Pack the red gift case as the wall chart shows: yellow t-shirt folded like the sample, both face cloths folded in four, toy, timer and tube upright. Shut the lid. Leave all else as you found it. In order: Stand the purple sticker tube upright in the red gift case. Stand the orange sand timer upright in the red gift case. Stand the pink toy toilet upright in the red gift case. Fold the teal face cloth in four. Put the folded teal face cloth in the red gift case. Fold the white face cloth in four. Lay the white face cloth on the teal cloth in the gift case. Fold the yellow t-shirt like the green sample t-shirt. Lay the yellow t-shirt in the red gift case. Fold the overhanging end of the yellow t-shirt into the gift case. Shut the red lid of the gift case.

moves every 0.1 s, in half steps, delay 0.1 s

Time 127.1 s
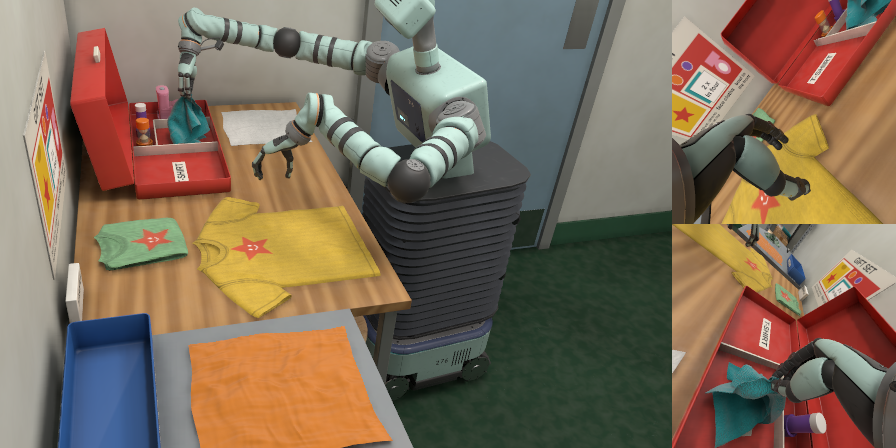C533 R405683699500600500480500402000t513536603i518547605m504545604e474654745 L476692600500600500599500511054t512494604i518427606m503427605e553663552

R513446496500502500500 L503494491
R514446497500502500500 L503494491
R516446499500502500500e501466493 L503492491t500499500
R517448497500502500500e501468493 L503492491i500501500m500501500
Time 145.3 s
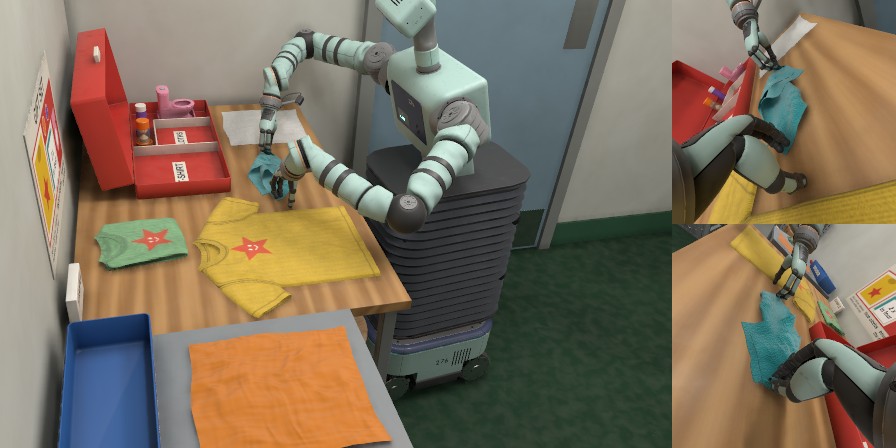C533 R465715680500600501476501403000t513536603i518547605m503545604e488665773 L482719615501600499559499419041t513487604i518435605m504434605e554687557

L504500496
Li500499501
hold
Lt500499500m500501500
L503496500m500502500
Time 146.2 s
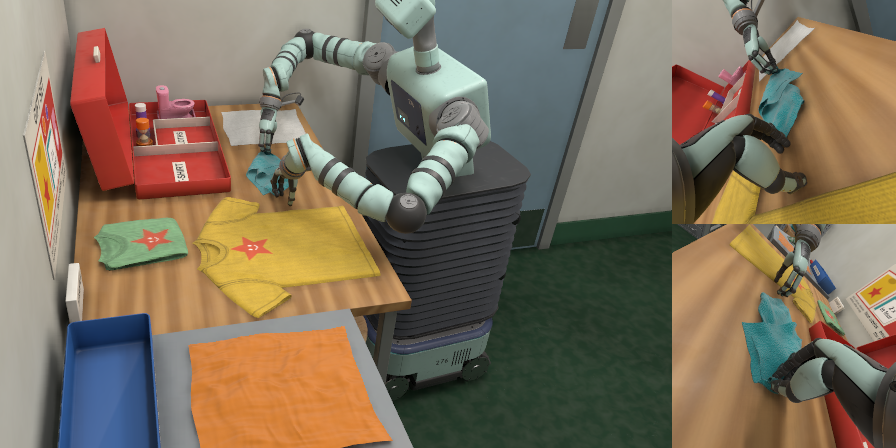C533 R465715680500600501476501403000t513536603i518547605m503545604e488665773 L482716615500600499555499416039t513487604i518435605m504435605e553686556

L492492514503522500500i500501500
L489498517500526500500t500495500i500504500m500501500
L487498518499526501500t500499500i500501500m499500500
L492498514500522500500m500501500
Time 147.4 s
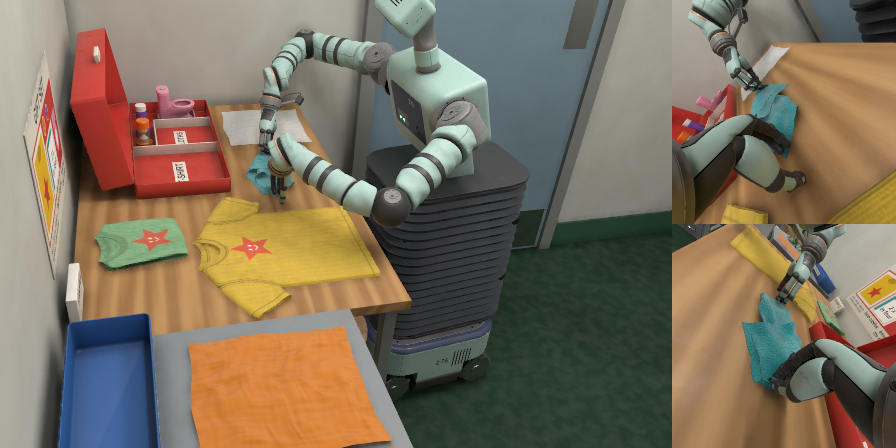C533 R465715680500600501476501403000t513536603i518547605m503545604e488665774 L479719620501600499531499405036t513485605i517437605m504437605e546687562

L501500499499500499500
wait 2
Lt500498500i500502500m500502500
Lt500496500i500503500m500501500
Lt500498500i500502500m500502500
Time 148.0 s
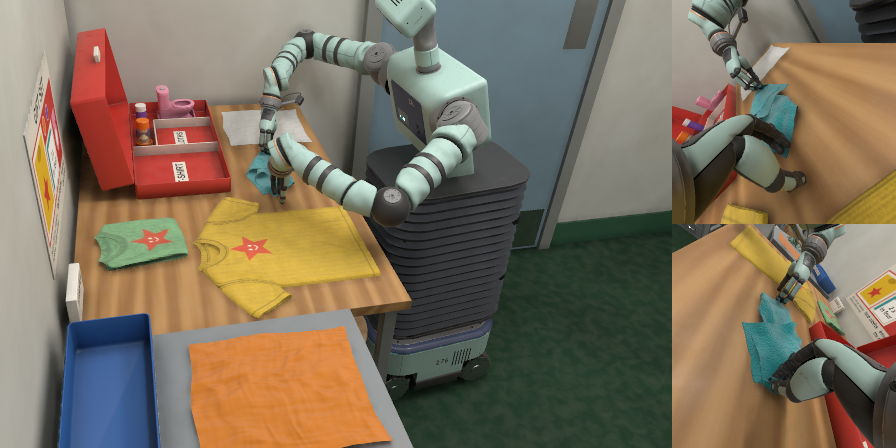C533 R465715680500600501476501403000t513536603i518547605m503545604e488665773 L479719619501600499531498405035t513484605i518437605m504437605e546687563

Lt500496500i500504500
Lt500498500i500503500m500502500
Li500502500m500501500
Lt500493499i500505499m500502500
Lt500497500i500504500m500504500
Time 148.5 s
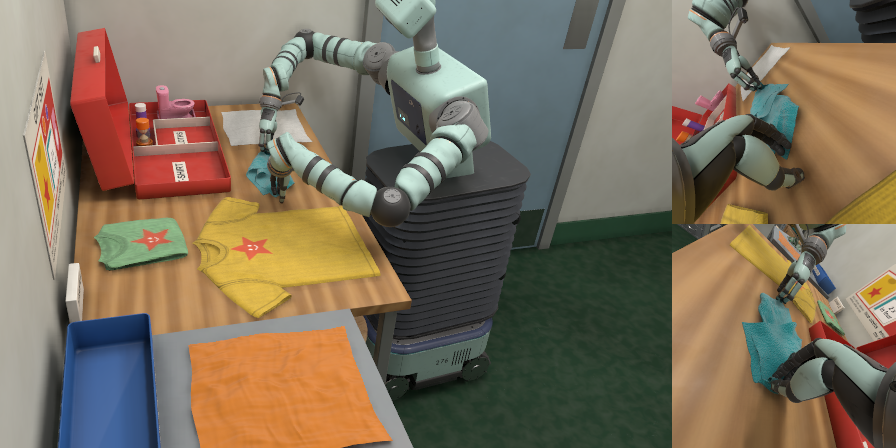C533 R465715680500600501476501403000t513536603i518547605m503545604e488665773 L479719619501600499531498405028t513480604i518439605m504439605e546687563

Lt500497499i500503499m500501500
Lt500501500i500501500m500501500
Lt500499500i500501500
L503500500t500495499i500504500m500502500
Lt500499500m500504500
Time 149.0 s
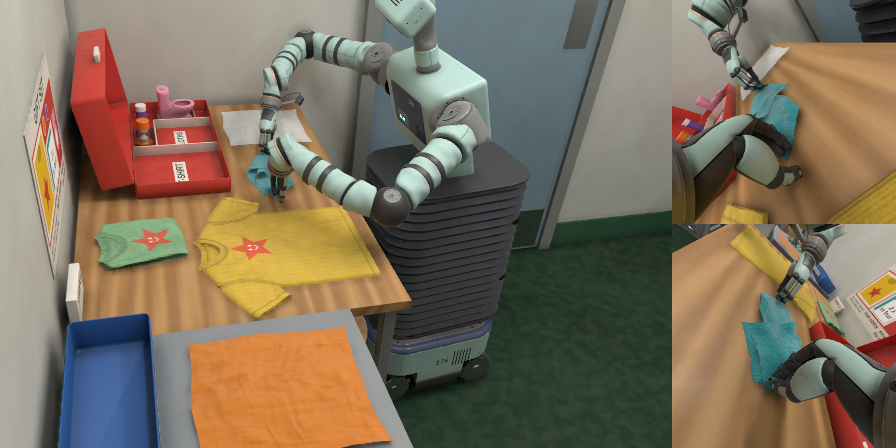C533 R465715680500600501476501403000t513536603i518547605m503545604e488665773 L479719620501600499531498405022t513476604i518442605m504442605e546687563

Lt500498500i500502500m500501500
Lt500501501i500501500m500501500
Li500501500
Lt500494499i500505499m500502500
Lt500499500i500501500m500499500
Lt500495499i500503500m500501500
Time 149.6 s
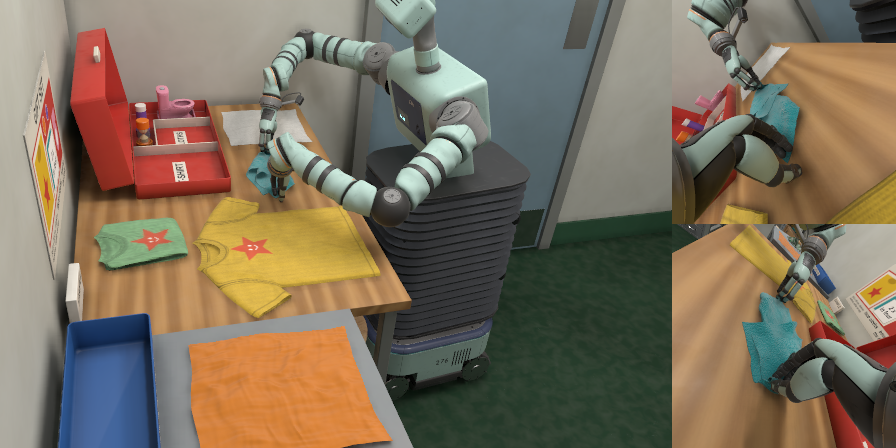C533 R465715680500600501476501403000t513536603i518547605m503545604e488665773 L479719620501600499531498405016t513473604i518446605m504444605e546687563

Lt500501501i500500501m500501501
Lt500499500i500499500m500499500
Lt500495499i500504499m500502500
Lt500499500i500504500m500504500
hold
Lt500503501i500500501m500502501
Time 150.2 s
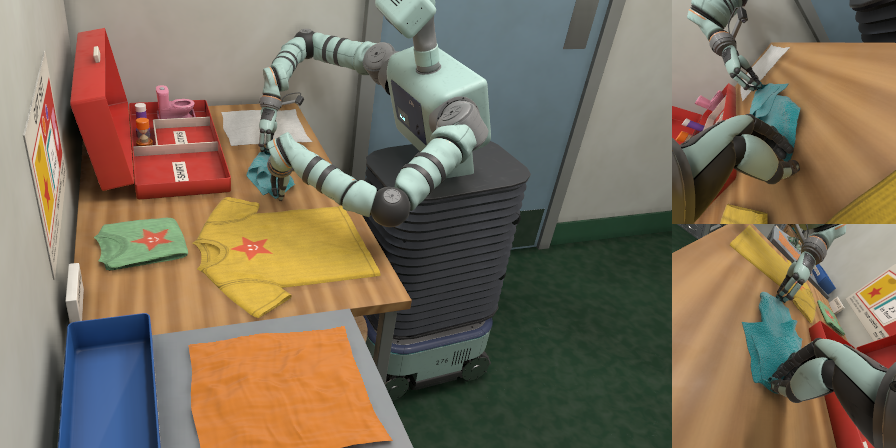C533 R465715680500600501476501403000t513536603i518547605m503545604e488665773 L479719620501600499531498405010t513470604i518448605m504446605e546687563

Lt500496499i500502499m500500499
Lt500499500i500503500m500502500
Li500502500m500501500
Lt500496499i500504499m500502500
Lt500500501i500502499
Lt500499500i500503500
Lt500495499i500505499m500502500
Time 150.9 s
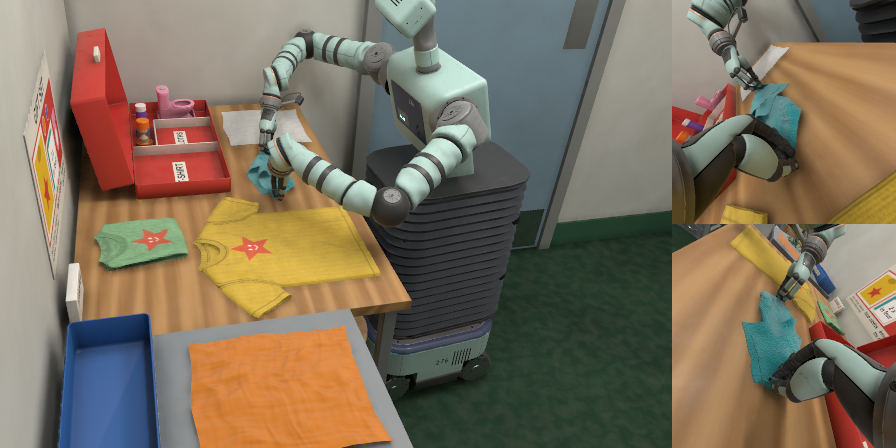C533 R465715680500600501476501403000t513536603i518547605m503545604e488665773 L479719620501600499531498405005t513469604i518452605m504450605e546687563

Lt500498500i500503500m500504500
Lt500497500i500505500
Lt500498501m500504501
Lt500497501i500505500m500504501
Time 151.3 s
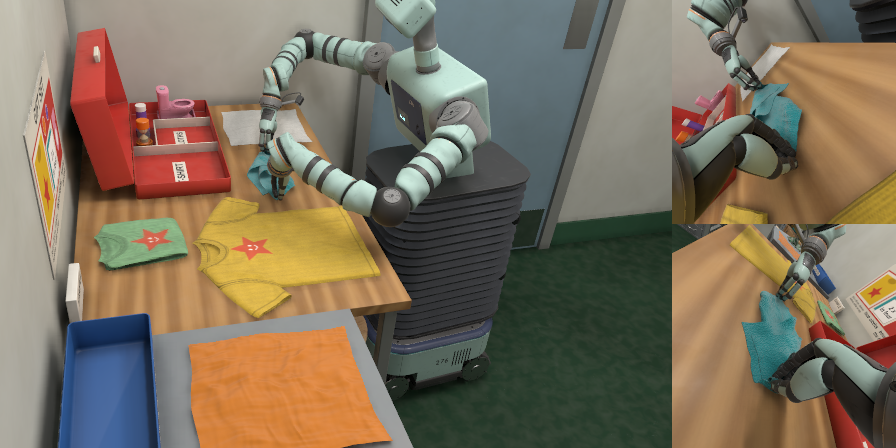C533 R465715680500600501476501403000t513536603i518547605m503545604e488665773 L479719620501600498531498405000t513466604i518455606m504454605e546687563

Lt500496500i500506499m500504500
Lt500494499i500506498m500505499
Lt500494499m500505500
Lm500505500
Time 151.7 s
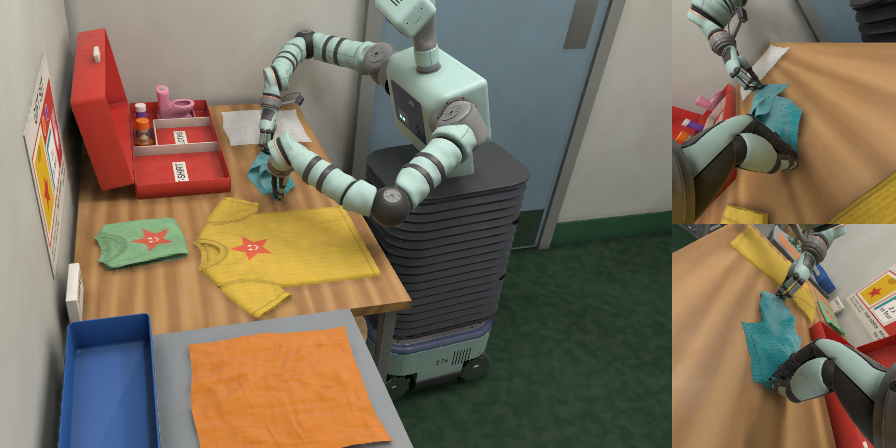C533 R465715680500600501476501403000t513536603i518547605m503545604e488665773 L479719620501600498531498405000t512464605i518458605m504458605e546687563

Lt501495498i499503499m500500499
Lt502487496i499508497m500503498
Lt502482493i498511495m500505497
hold
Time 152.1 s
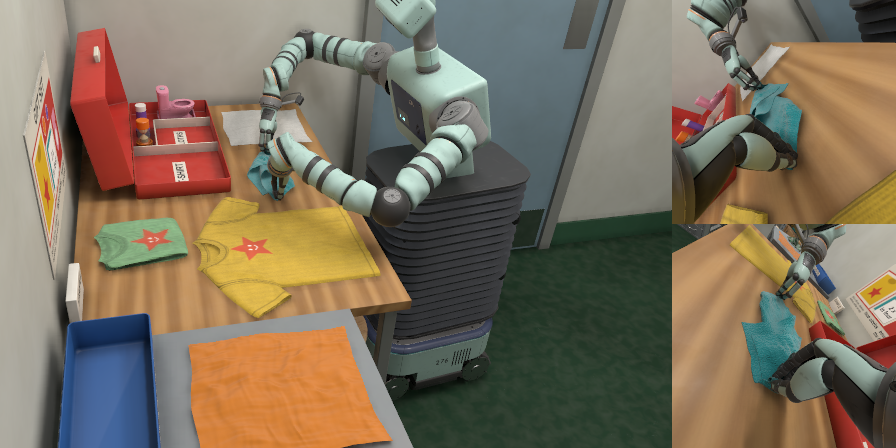C533 R465715680500600501476501403000t513536603i518547605m503545604e488665773 L479719619501600498531498405000t511461605i518459605m504459605e546687563

Li498510496
hold
hold
L501496499
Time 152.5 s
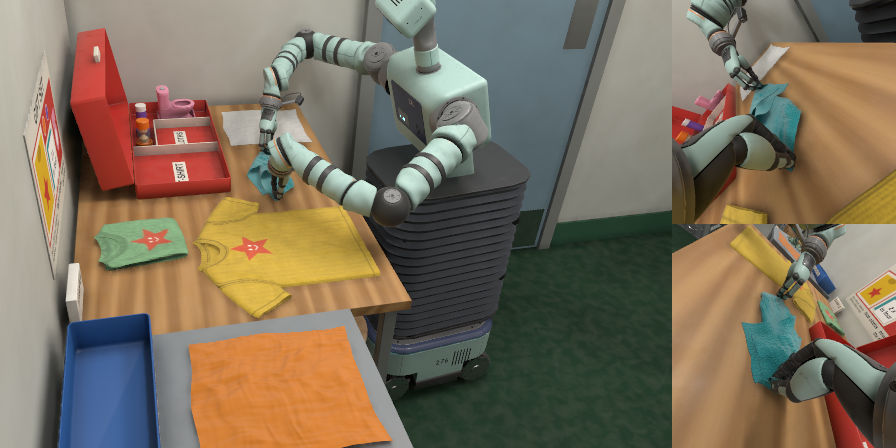C533 R465715680500600501476501403000t513536603i518547605m503545604e488665773 L479719620501600498531498405000t509462605i515459605m503459605e546687563

L501492499i502510496
L503488500
L503482500500498500500
L506480497501494501500t503486495
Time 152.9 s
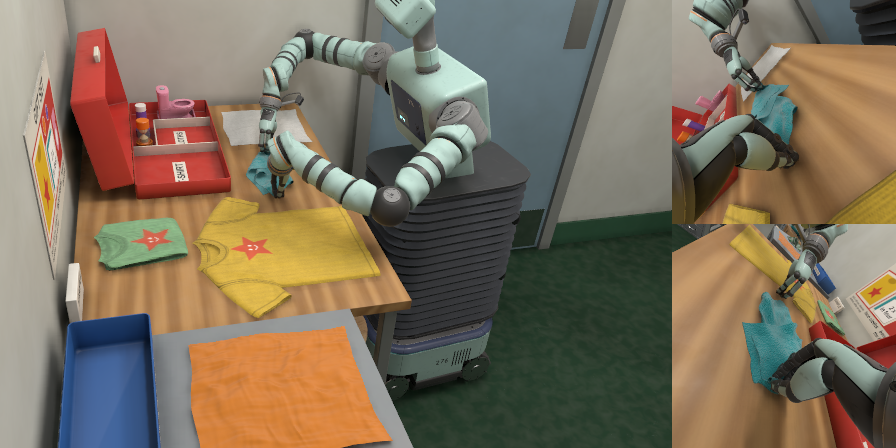C533 R465715680500600501476501403000t513536603i518547605m503545604e488665774 L479717619501600498531498405000t511460604i520462604m503459605e545686562

L511478494501488501500i496507497
L521478490500486500500t501504501i497496502m500499500
L530478484500484500500
L535478481501484501500
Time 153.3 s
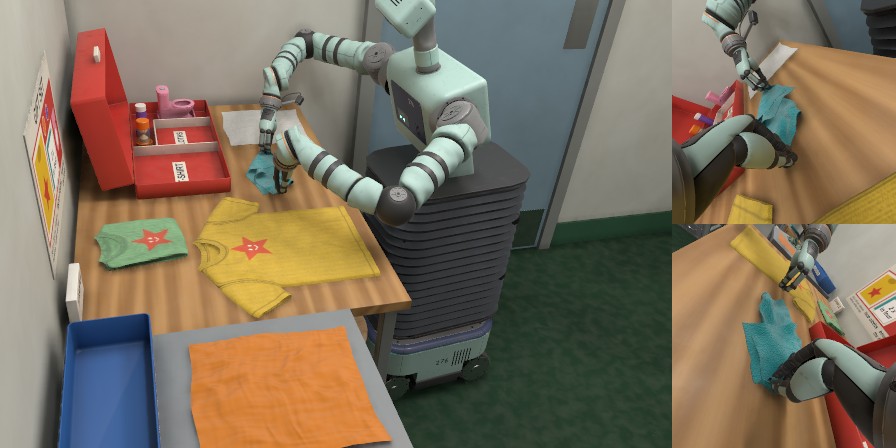C533 R465715680500600501476501403000t513536603i518547605m503545604e488665774 L483712617501600499541499409000t510461604i517460605m503457606e550683558

L538480481503484500500t502501499i501499500
L540482483503482500500e537496477
L537482486500480500500i501499501e537496480
L535484490500476500500t501500499i501499501m500502499
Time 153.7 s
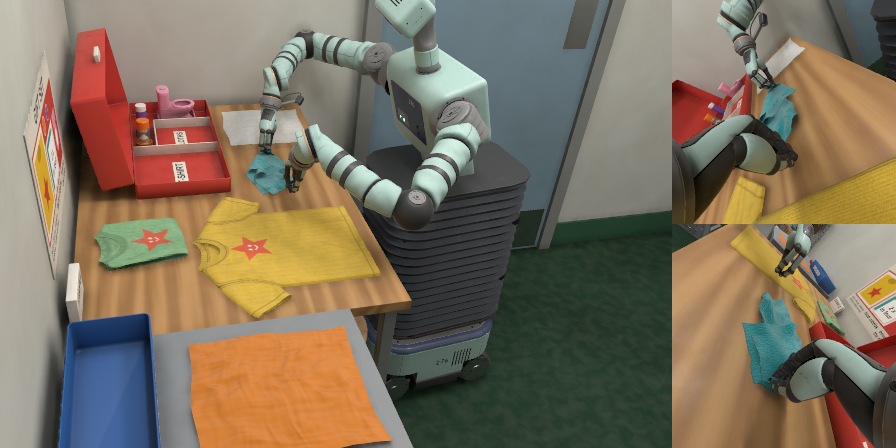C533 R465715680500600501476501403000t513536603i518547605m503545604e488665774 L491709613500600500554500416000t510461603i518460604m503457606e559682552

L537486494500474500500t501499499
L537490497500474500500
L531492497501476499500t501501500m500501500
L523494500501484499500i501498501
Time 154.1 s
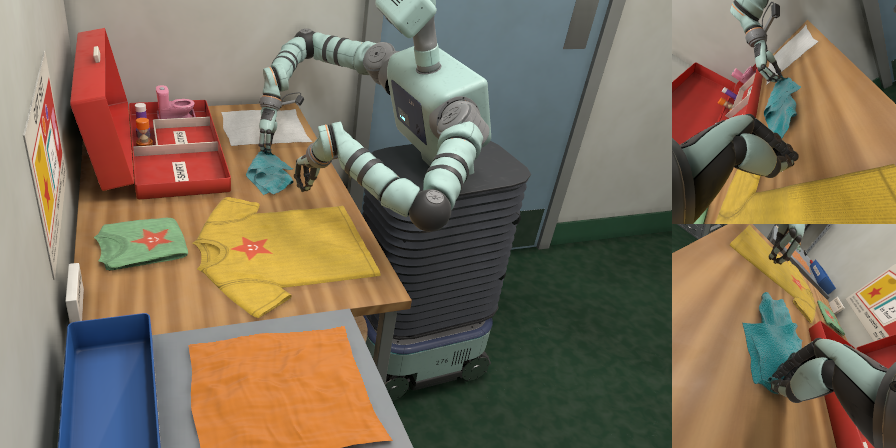C533 R465715680500600501476501403000t513536603i518547605m503545604e488665773 L498707612500600500569500428000t510461603i519460605m502458606e567678548

L513494501500492500500
L506496500
Lt500500499
hold
hold
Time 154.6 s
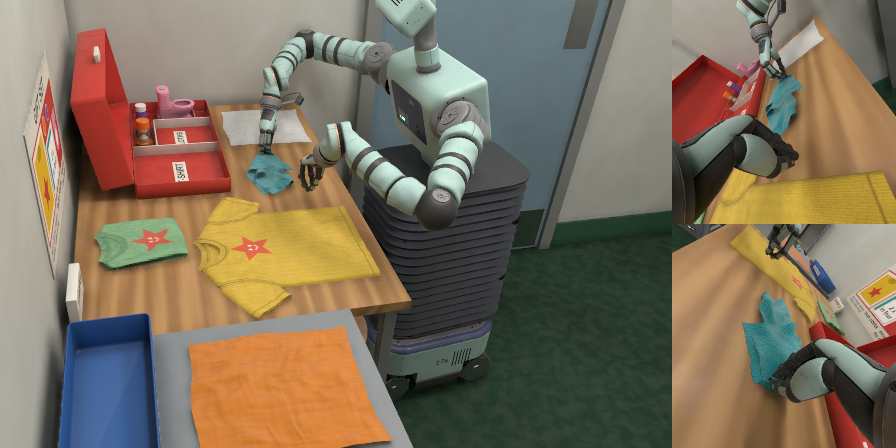C533 R465715680500600501476501403000t513536603i518547605m503545604e488665773 L499706612500600500572500430000t510462602i519460605m502458606e568677547

Rt501508496i499492497m500498499
Rt500499499i500499499m500504500
Rt500489501i500508500m500511501
Rt500485501i500512500m500514501 Lt500499500
Rt500485501i500512500
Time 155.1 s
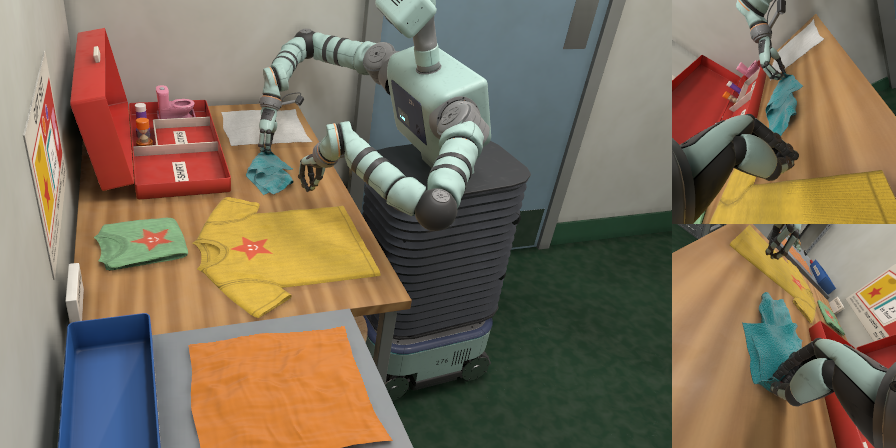C533 R465715680500600501476501403012t513528604i518552605m503554605e488665773 L499706612500600500572500430000t510462602i519460605m502458606e568677547

Rt500491500i500507500
Rt500496500i500502500
hold
hold
hold
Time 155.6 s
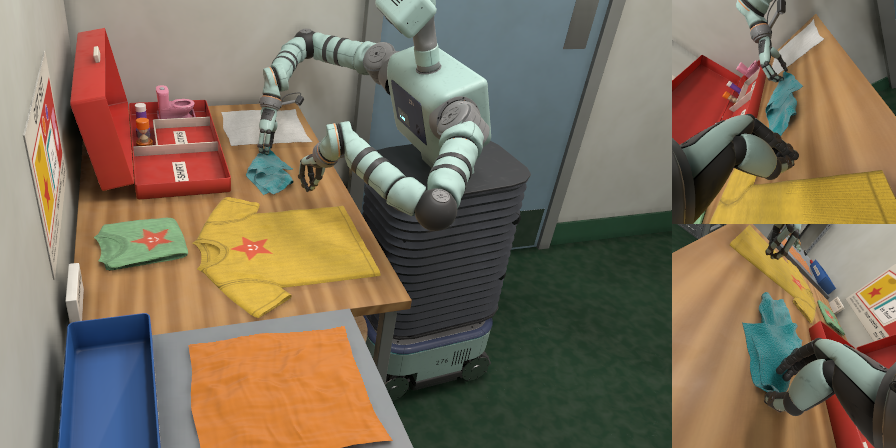C533 R465715680500600501476501403027t513519604i518559605m503559605e488665773 L499706612500600500572500430000t510462602i519459605m502458606e568677547

R503488500500502500500t500501500 L503496500500498500500
R503478500500506500500t500499500i500501500m500501500 L501496499i501499500
R504464499500510500500 L500494494t500502501i501497501m500499500
R506456497500514500500i500502500m500502500 L500492494500498500500t500505501i501495501m500497500
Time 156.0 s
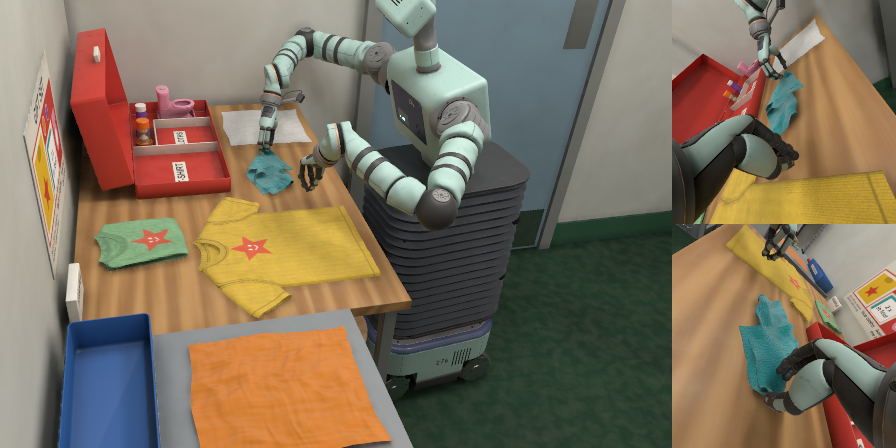C533 R465712680500600501473501404027t513519604i518559605m503559605e488663774 L499706612500600500572500431000t510462602i520460605m502458606e568677547

R507460496500518500500 L499492493t500512501i501488502m499491500
R510472493500524500500t500499500 L499492493500498500500t499507501i501493501m500496500
R517482486500530500500i500501500 L499492493500496500500t500509501i501488502m501493500
R523490477500534500500t500498500m500501500 L499492493t501502501i500494500m501498500
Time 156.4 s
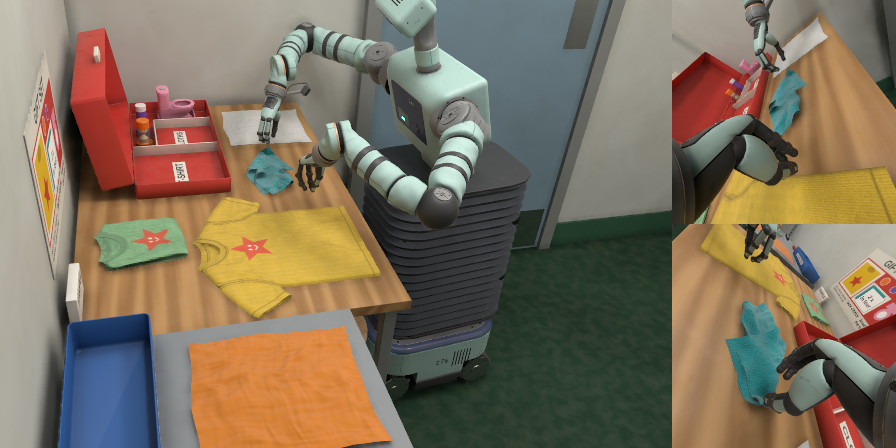C533 R468705678500600501455501411030t512518604i518561605m503561605e487659772 L498705610501600500574500433006t510471604i520454607m502451606e569676547

R530494470500536500500 L499492493500498500500t501506500i499490499m501493499
R535494464500536500500i500501500 L500490492500498500500t501500500i499496499m500499500
R538494462499536501500 L500490492500496500500t501505500i499492499m500495500
R538494462499538501500i500501500m500501500 L499492493t501501500i499497499m500499500
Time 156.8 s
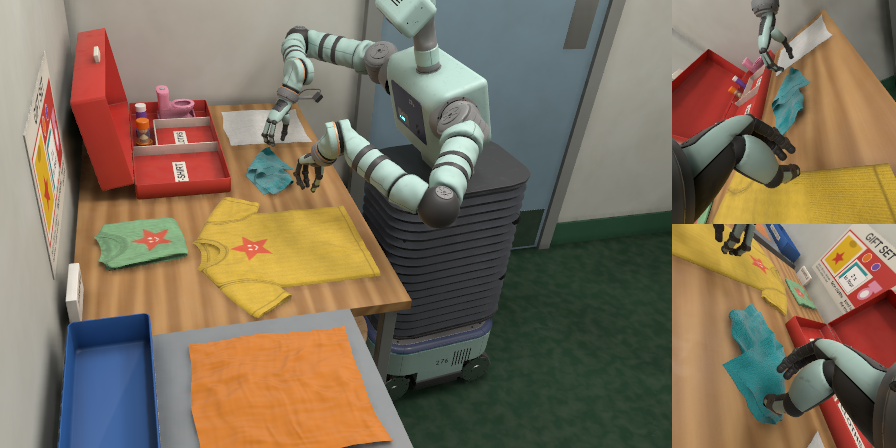C533 R474704670500600501432500426032t512517604i518562605m503562605e481661762 L498704608501600500575500434015t511475604i519447606m503447606e569675546

R535496464499538499500 L499492493499498501500t501506500i499494499m500494500
R531498469499536499500 L499492493499498501500t501502501i499499499m501498500
R524504476500528500500 L499492493500496500500t501506501i499495500m501494500
R518514482500520500500 L499492493t501502501i500498500m500498500
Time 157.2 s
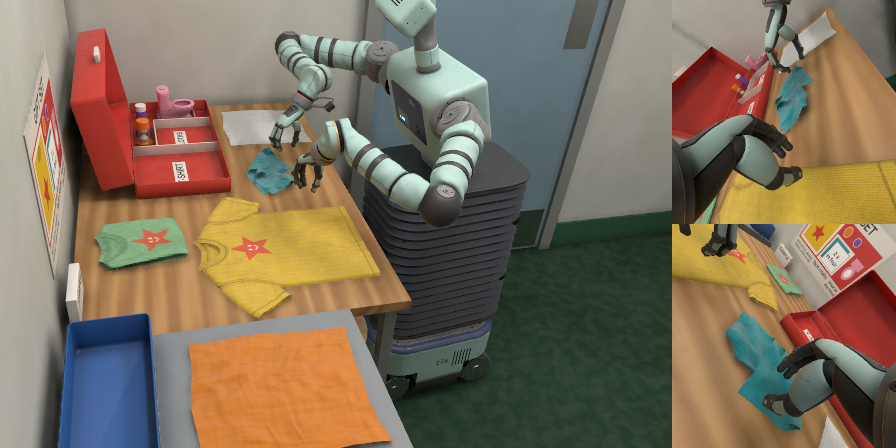C533 R480705664500600500417500444033t512517604i518562605m503563605e475660750 L497703607500600500576500435023t512479604i518443605m503443606e570674546

R515528487500516500500 L497492494500498500500t500505500i500495500m500495500
R513536490500512500500 L499492496500498500500t500501500i500499500m500499500
R508532494500508500500 L500494497t500504500i500496500m500496500
R506520497500506500500 L501494499
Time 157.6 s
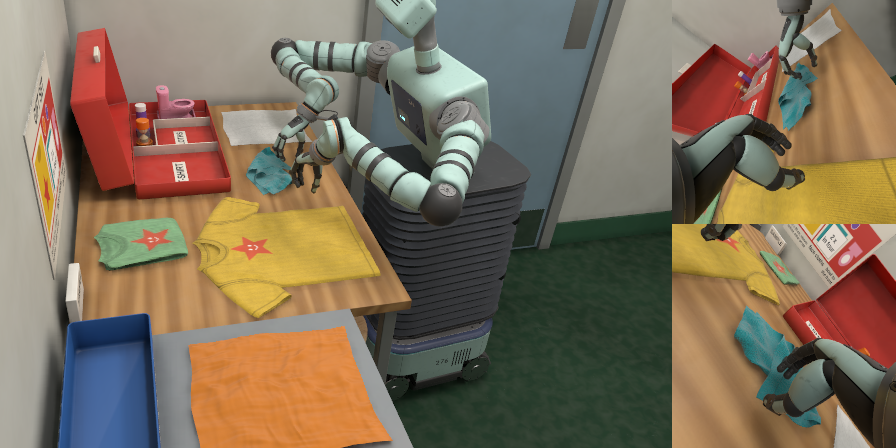C533 R483712661500600500411500454033t512517604i518562605m503563605e473664740 L496702605501600500578500437031t512483605i518439605m504439606e570673546

R503508500
R501500501
L501498501
hold
hold
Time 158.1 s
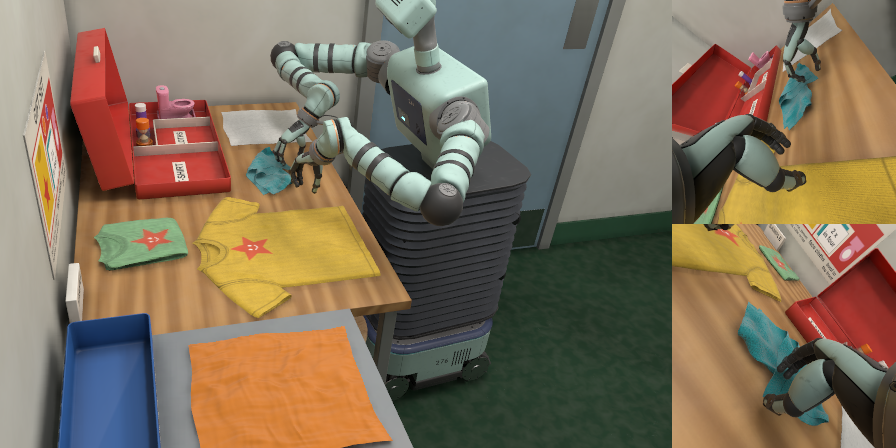C533 R483714661500600500410501456033t512517604i518562605m503563605e473665739 L496701605501600500578500437036t512485605i518436605m503436606e570673546

hold
hold
L501496504
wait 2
L501498501
hold
R503498503
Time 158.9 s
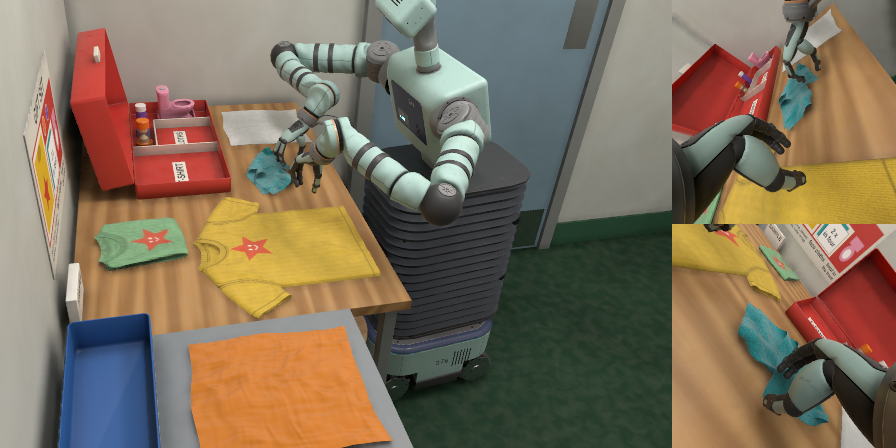C533 R483714661500600500410501456033t512517604i518562605m503563605e473665739 L496701605501600500578500437036t512485605i518436605m503436606e570673546

R501500504
R501504504
R500506506
R500508506
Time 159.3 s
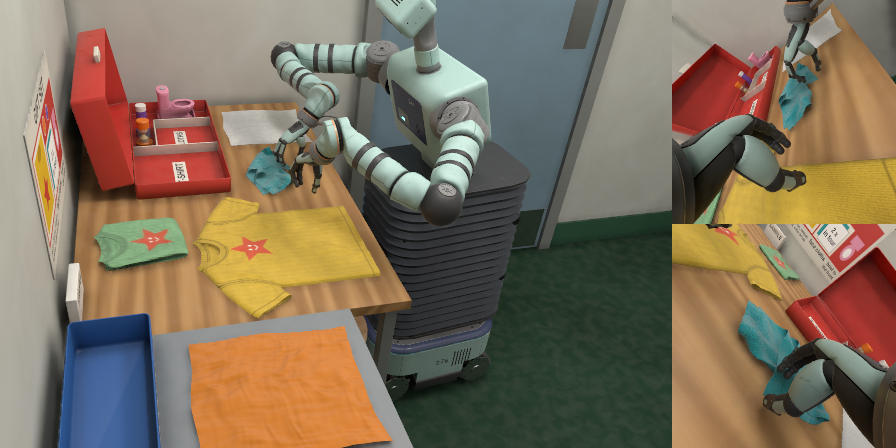C533 R483715661500600500410501456033t512517604i518562605m503563605e473666740 L496701605501600500578500437036t512485605i518436605m503436606e570673546

R501510504
R501512501
R501512501
R501508501
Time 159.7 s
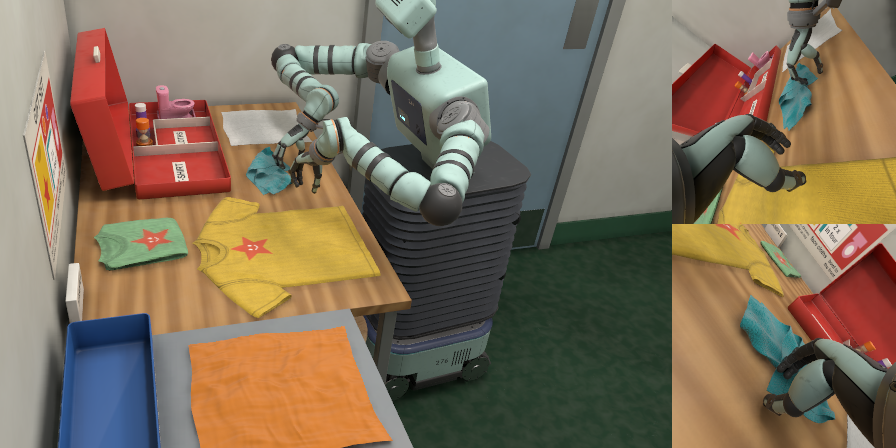C533 R483718662500600500410501456033t512517604i518562605m503563605e474668741 L496701605501600500578500437036t512485605i518436605m503436606e570673546

R504504501
R504502501
hold
R501500501
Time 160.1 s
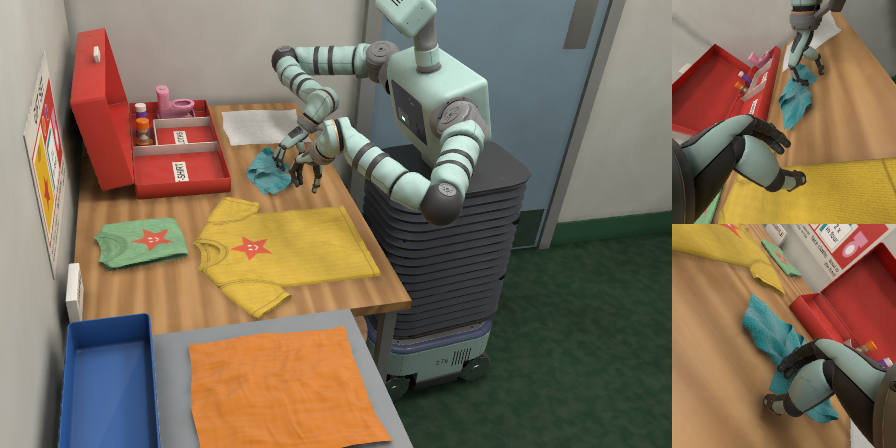C533 R483719662500600500410500456033t512517604i518563605m503563605e474669740 L496701605501600500578500437036t512485605i518436605m503436606e570673546

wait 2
Rt500501500
Rt501505500i500498500m500499500
Rt500501500i500499500
Rt500502500
Rt500506499i500495500m500497500
Rt500499500i500501500m500501500
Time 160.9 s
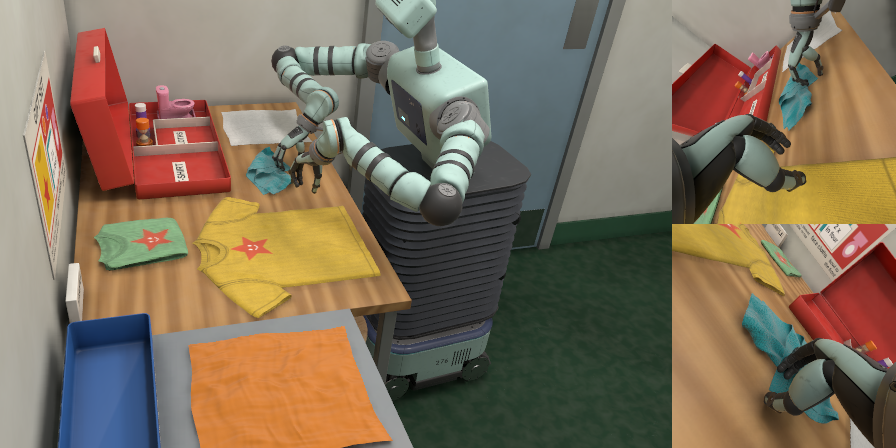C533 R483719662500600500410500456030t513519604i517562605m503562605e474669741 L496701605501600500578500437036t512485605i518436605m503436606e570673546

Rt500503500i500498500m500499500
Rt500499501m500498500
Ri500499500m500499500
Rt501506499i500495500m500498500
Rt500499500i500499500
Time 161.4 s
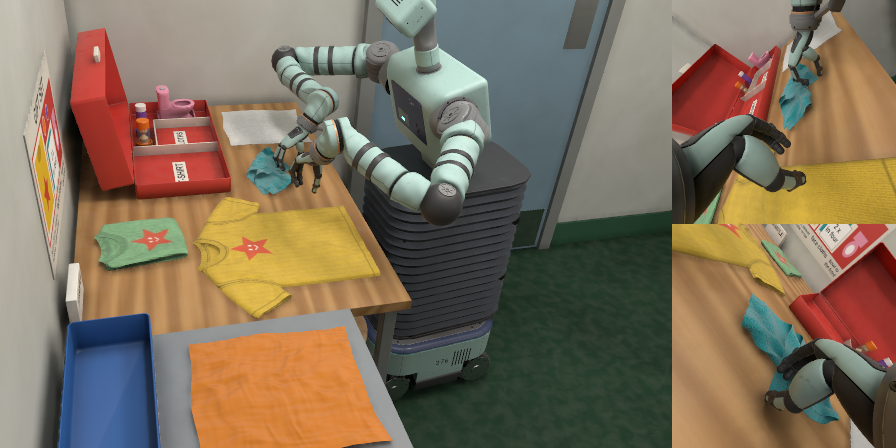C533 R483719662500600500410500456026t513522604i517561605m503560605e474669741 L496701605501600500578500437036t512485605i518436605m503436606e570673546

Rt500502500m500499500
Rt500504499i500497499m500499500
Rt500501500i500496500m500496500
Rt500499500
hold
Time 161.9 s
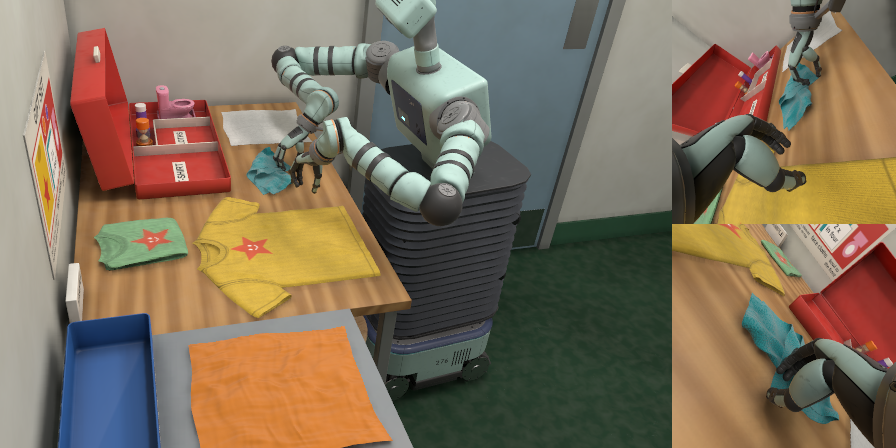C533 R483719662500600500410500456020t513525604i517558605m503557605e474669741 L496701605501600500578500437036t512485605i518436605m503436606e570673546

Rt500501500i500499500m500501500
Rt500507498i500497499m500499499
Rt500502500i500496500m500497500
Rt500500501
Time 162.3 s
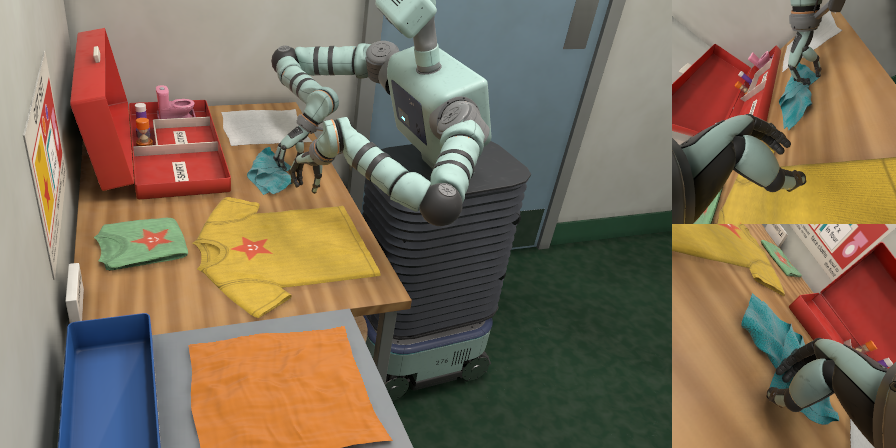C533 R483719662500600500410500456015t513528603i517556605m503555604e474669741 L496701605501600500578500437036t512485605i518436605m503436606e570673546

hold
Rt500501500i500499500m500501500
Rt501508498i500495499m500498500
Rt501513496i500492498m500496499
Ri500492498
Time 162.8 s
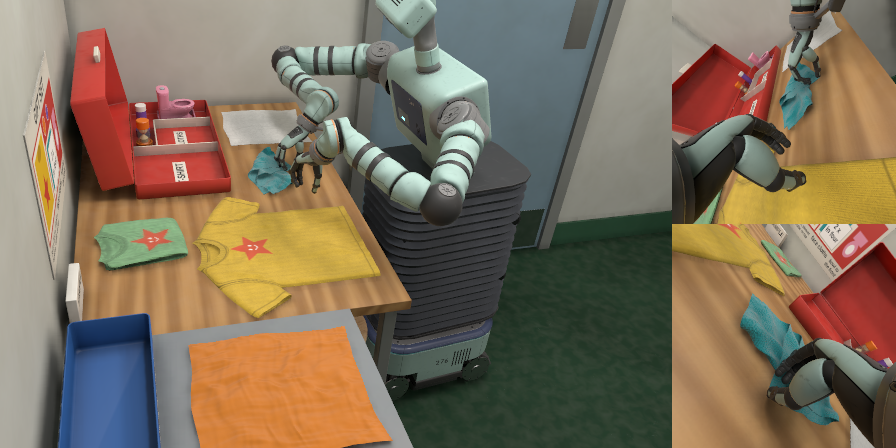C533 R483719662500600500410500456011t513530603i517553605m503553605e474669741 L496701605501600500578500437036t512485605i518436605m503436606e570673546

Rt500508497i500494498m500496499
Rt500504499
Rt499490503i500505502m500502501
Rt500494502i500503501m500502501
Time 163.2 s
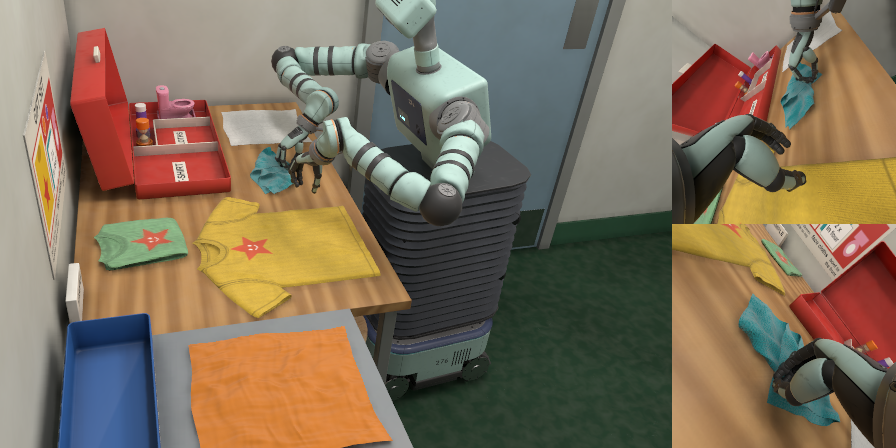C533 R483719662500600500410501456000t513538601i517547603m503549604e474669741 L496701605501600500578500437036t512485605i518436605m503436606e570673546

Rt499493503i500503502m500500501
Rt500496502i500503501m500502501
Rt500502500i500499500m500499500
R501500501t501509497i500495498m500497499
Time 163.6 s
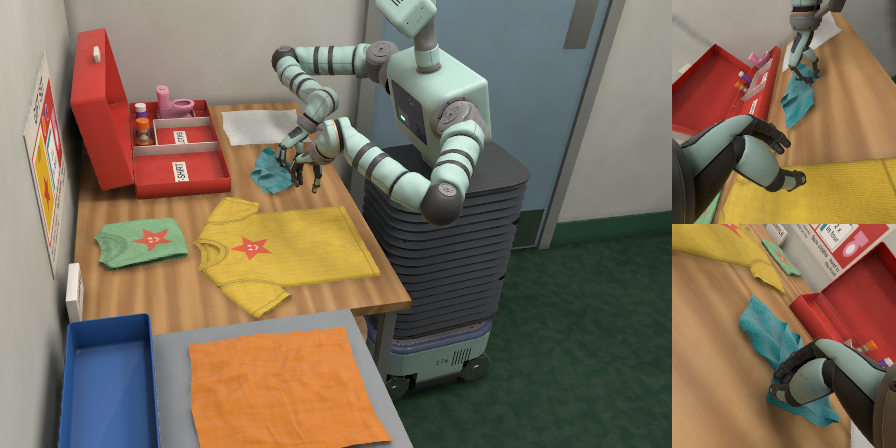C533 R483719662500600500410500456006t513531604i517550605m503550605e474669741 L496701605501600500578500437036t512485605i518436605m503436606e570673546

Rt501512496i500493498m500496499
hold
hold
Ri500496499m500499500
Rt500494503i500502502m500501502
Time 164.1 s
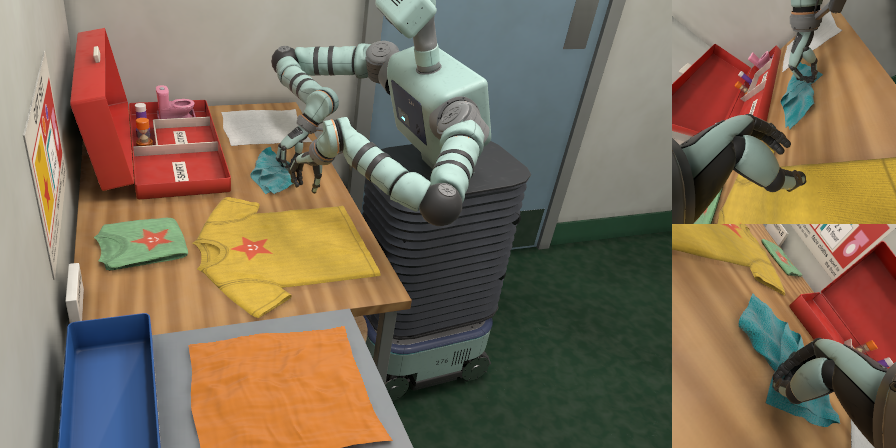C533 R483719662500600500410500456000t513539602i518546604m503546604e474669741 L496701605501600500578500437036t512485605i518436605m503436606e570673546

Rt500497503i500499502m500498502
Ri500498501m500497501
Rt500503501i500496500m500495500
Rt500505500i500495499m500495500
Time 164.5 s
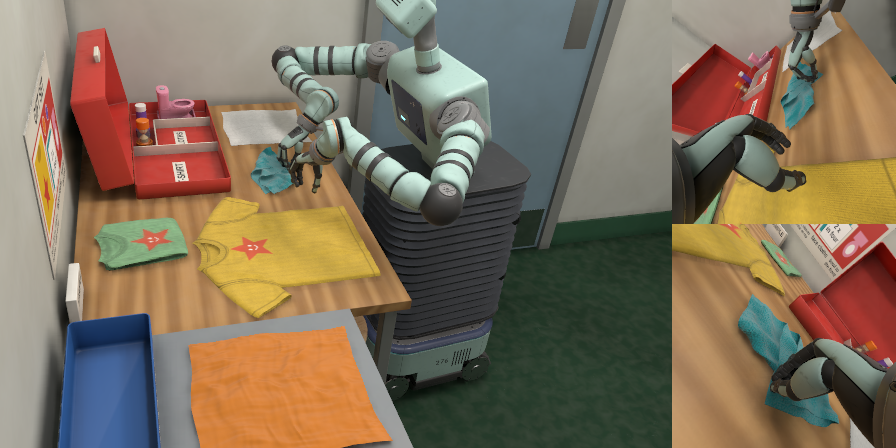C533 R483719662500600500410500456000t513535605i518545606m503544605e474669741 L496701605501600500578500437036t512485605i518436605m503436606e570673546

Rt500506499i500495499m500495500
Rt500505499i500494499m500496500
hold
Rt501510497m500498498
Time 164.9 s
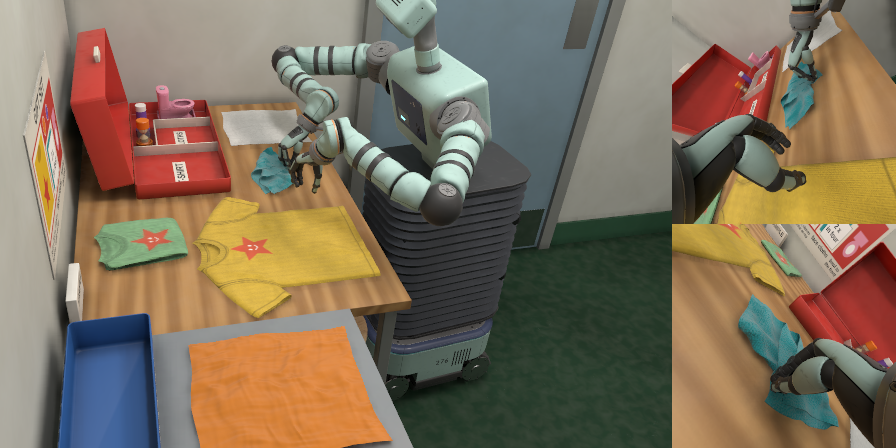C533 R483719662500600500410500456000t512536605i518542606m503539606e474669741 L496701605501600500578500437036t512485605i518436605m503436606e570673546

Rt502516495i499493497m501496498
Rt503519493i498490496m501495497 L501496501
hold
hold
hold
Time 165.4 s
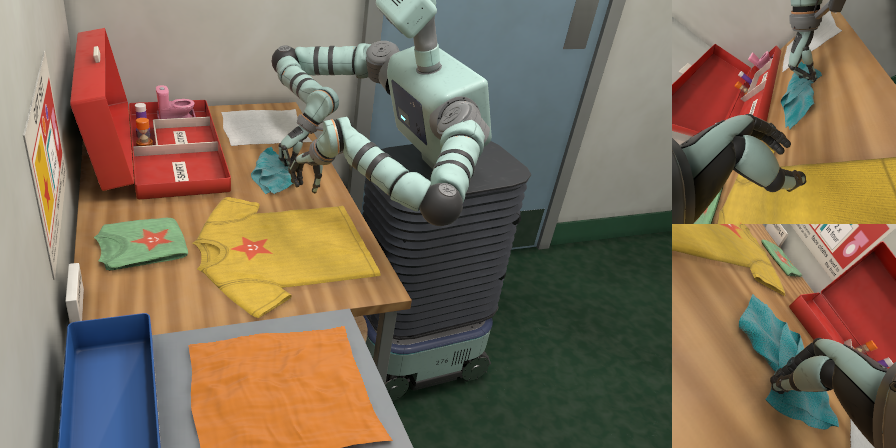C533 R483719662500600500410501456000t512538605i517542605m504538605e474669741 L496701605501600500578500437036t512485605i518436605m503436606e570673546

L493498510501504501500
L485498521503510503500t500501500
L473498536506520503500
L462498547507528504500i500499500m500499500
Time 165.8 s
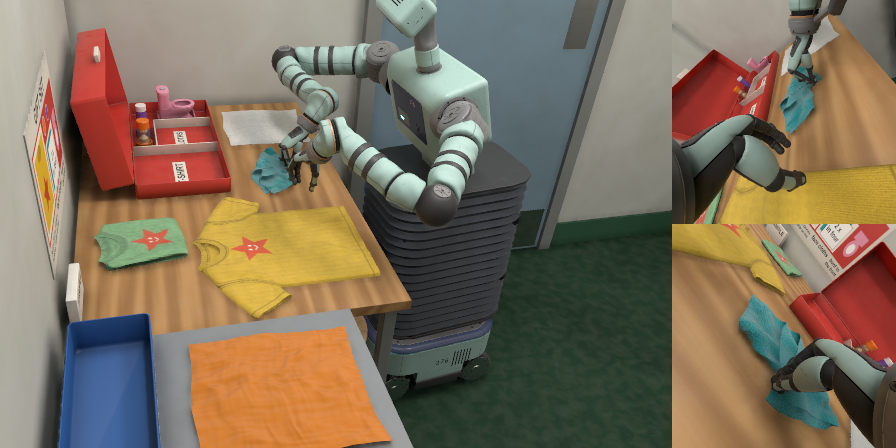C533 R483719662500600500410501456000t512538605i517542605m504538605e474669741 L493701609499600503572502431037t512485605i518436605m503436606e565676548

L458502551509532506500
L459504550509534506500t500501500i500499500m500499500
L463504545509534506500i500499500
L466506540509534506500t500502500i500499500m500499500
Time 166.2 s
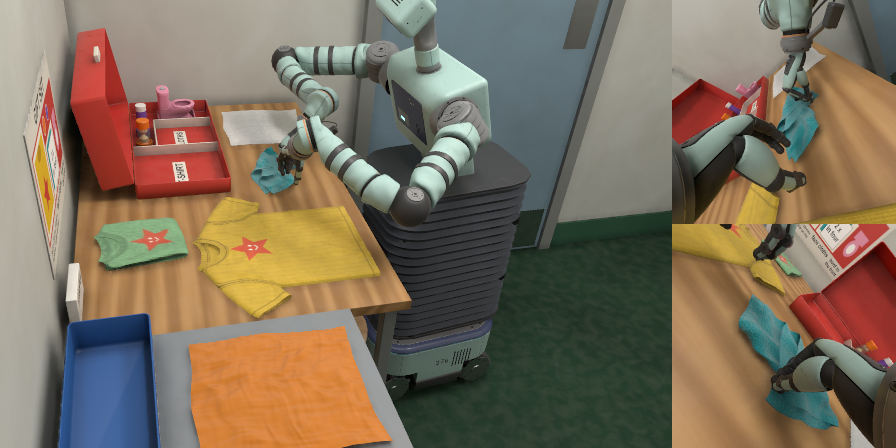C533 R483719662500600500410501456000t512538605i517542605m504538605e474669740 L484703620498600510552509415038t512486605i518435605m503435606e552682556

L470508536509534506500
L473508533510534507500i500499500m500499500
L478510528510534507500i500499500
L483512523507532507500
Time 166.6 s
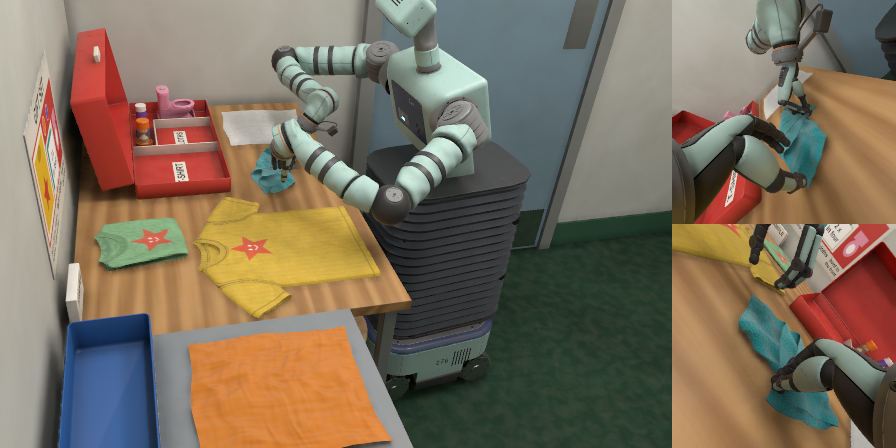C533 R483719662500600500410501456000t512538605i517542605m504538605e474669740 L477705628497598518527518405041t512487605i518434605m503434606e544686564

L486514517504524504500
L489520514503514503500
L493526510501506501500
L496528507
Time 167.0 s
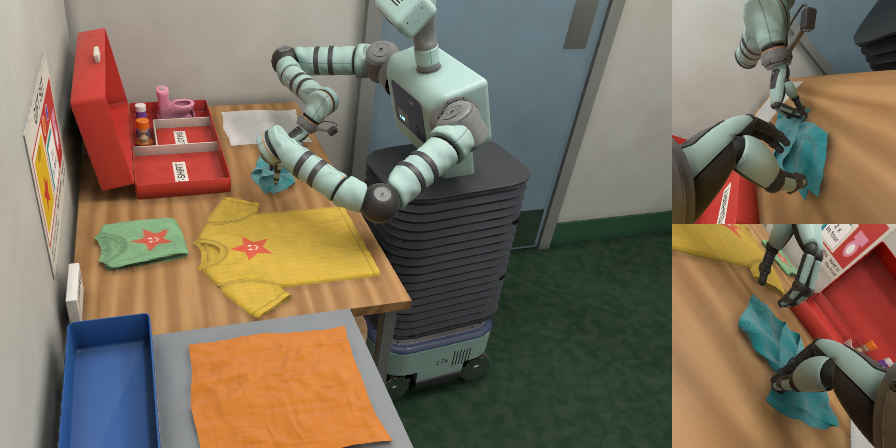C533 R483719662500600500410501456000t512538605i517542605m504538605e474669740 L474710631498598521514521403041t512487605i518434605m503434606e540689569

L499524504
L501520501
L501516501
L501512501
